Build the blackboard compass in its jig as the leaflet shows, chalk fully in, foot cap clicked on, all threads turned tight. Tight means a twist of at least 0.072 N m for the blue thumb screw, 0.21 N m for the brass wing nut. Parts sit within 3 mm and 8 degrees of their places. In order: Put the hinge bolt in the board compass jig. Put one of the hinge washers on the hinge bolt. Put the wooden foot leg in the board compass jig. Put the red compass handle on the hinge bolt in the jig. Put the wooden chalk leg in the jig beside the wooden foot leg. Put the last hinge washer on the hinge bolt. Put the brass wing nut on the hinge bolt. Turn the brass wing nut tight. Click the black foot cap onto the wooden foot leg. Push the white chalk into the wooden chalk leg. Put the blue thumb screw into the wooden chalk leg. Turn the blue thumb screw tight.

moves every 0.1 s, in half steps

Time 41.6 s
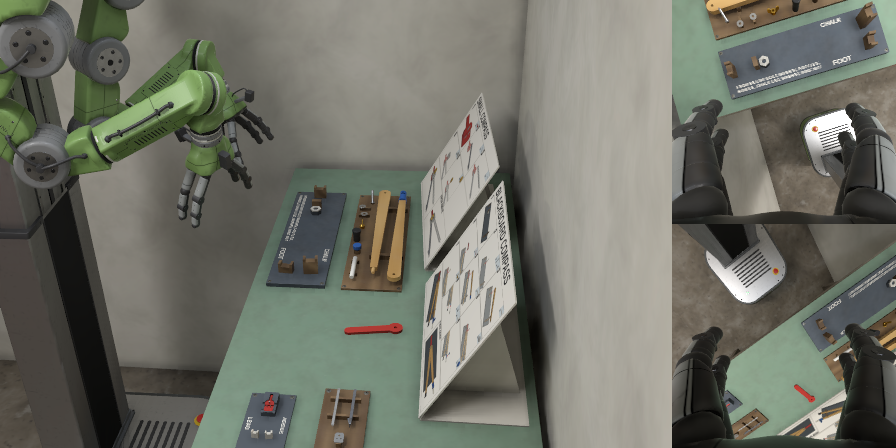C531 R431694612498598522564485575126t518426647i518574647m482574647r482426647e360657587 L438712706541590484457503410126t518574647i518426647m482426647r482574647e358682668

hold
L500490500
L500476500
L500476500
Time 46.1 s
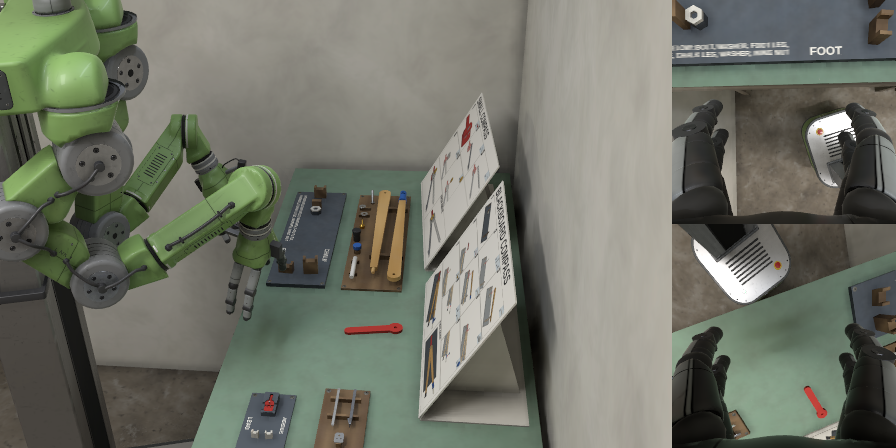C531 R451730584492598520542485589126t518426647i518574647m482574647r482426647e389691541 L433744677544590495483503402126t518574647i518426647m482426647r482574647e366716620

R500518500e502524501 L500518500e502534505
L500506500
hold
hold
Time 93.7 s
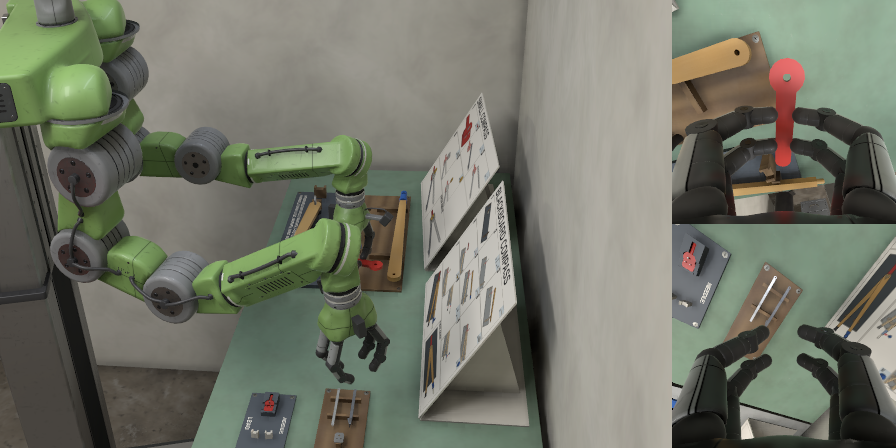C531 R499726519511599509588486546029t518477647i518522647m482522647r482477647e424695536 L498741622501600499456500410013t519515630i518486630m482486630r482515630e422681634

L470502623501546503500
L473502622502546501500
L473502622500546500500
L471500621502544501500
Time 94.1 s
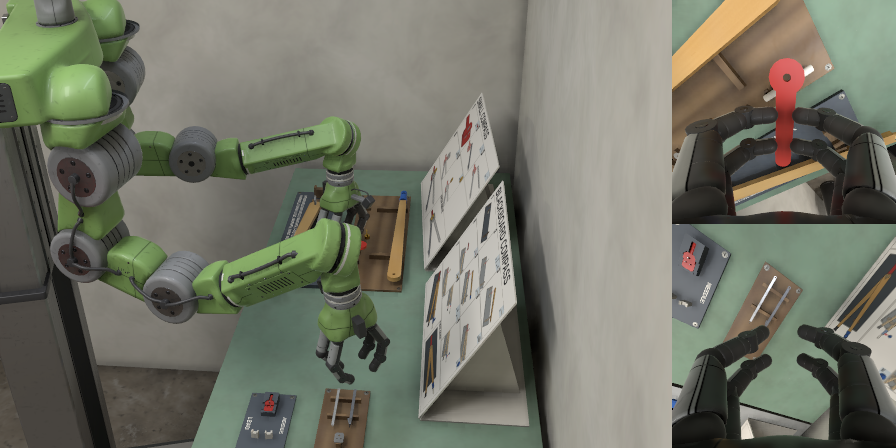C531 R499726519511599509588486546029t518477647i518522647m482522647r482477647e424695535 L493741647501600498429499429013t519515630i518486630m482486630r482515630e416684643

L471500621502544501500
L471502621502544501500
L471502621500546500500
L472500619502546501500
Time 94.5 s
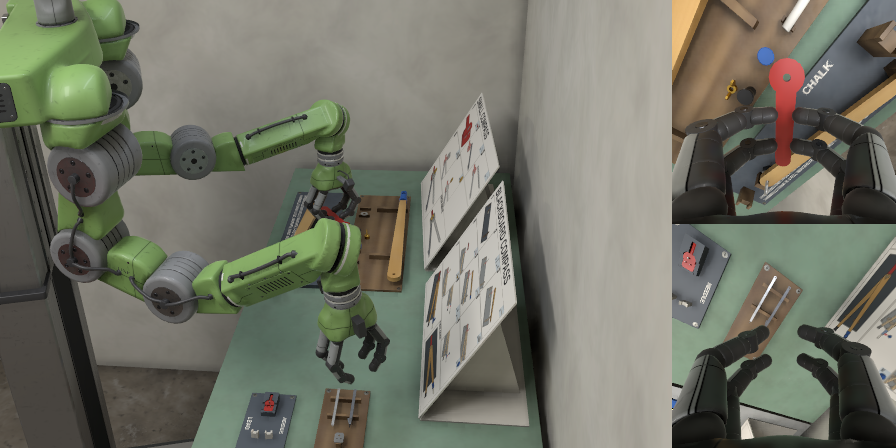C531 R499726519511599509588486546029t518477647i518522647m482522647r482477647e424695535 L487741671500600498411499455013t519515630i518486630m482486630r482515630e413687651

L472500619502546501500
L472498619503544499500
L472500619503544499500
L472500617503544499500
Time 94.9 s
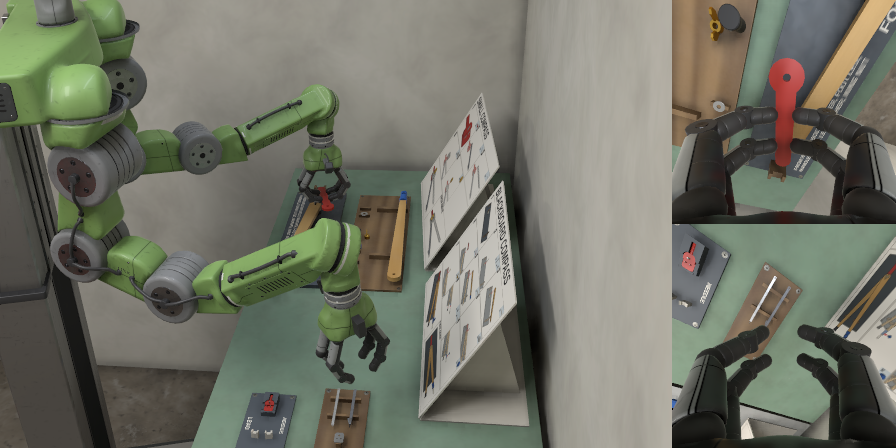C531 R499726519511599509588486546029t518477647i518522647m482522647r482477647e424695536 L482742696500600499401500485013t519515630i518486630m482486630r482515630e414688659

L474500614502544501500
L474500605502540501500
L482506578501530498500
L488514549501518498500
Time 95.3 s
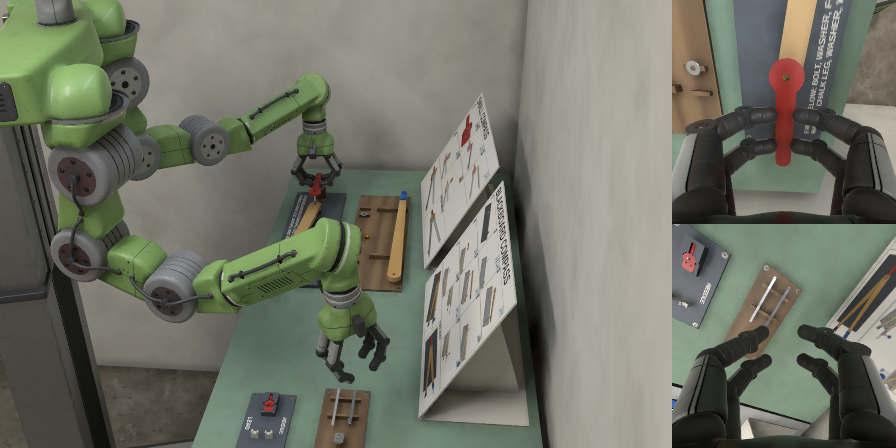C531 R499726519511599509588486546029t518477647i518522647m482522647r482477647e424695536 L478743715500600498401501510013t519515630i518486630m482486630r482515630e416688669

L495510520502508501500
L498502506
hold
hold
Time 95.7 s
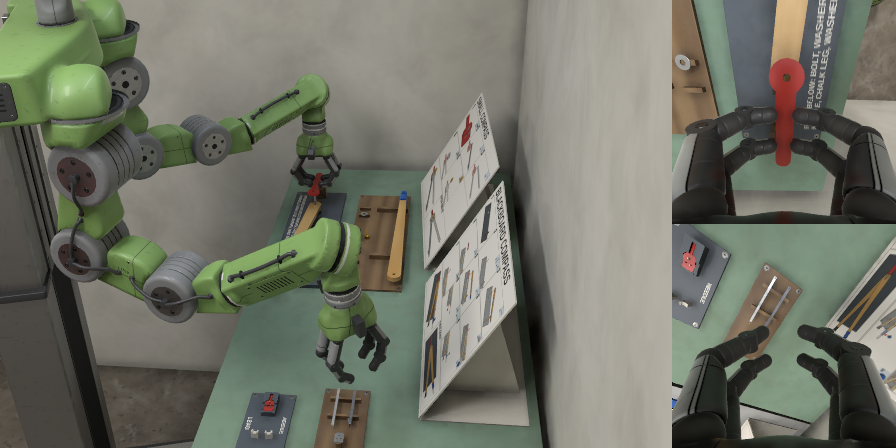C531 R499726519511599509588486546029t518477647i518522647m482522647r482477647e424695536 L478744717500600499401500512013t519515630i518486630m482486630r482515630e417689671

L499498497501500498500
hold
L499502497502500501500
L501506498
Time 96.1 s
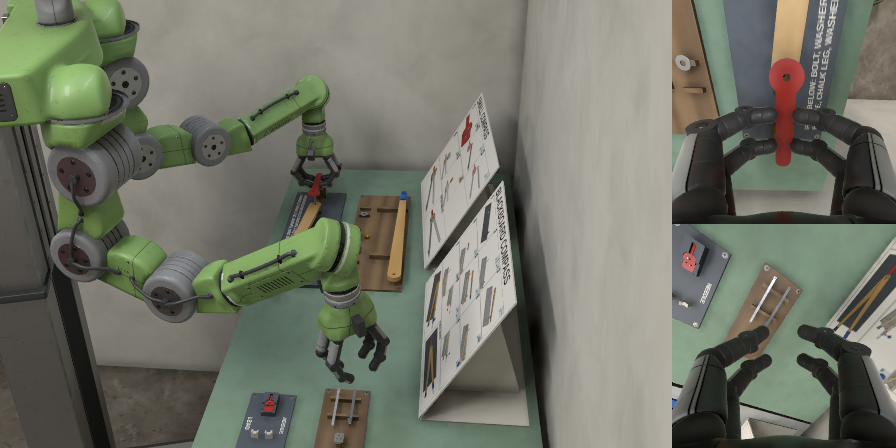C531 R498726519511599509588486546029t518477647i518522647m482522647r482477647e424695536 L478744717500600500401500513013t519515630i518486630m482486630r482515630e417689670

L503508499504498501500
L501506498502498501500
L499506497
L498510499
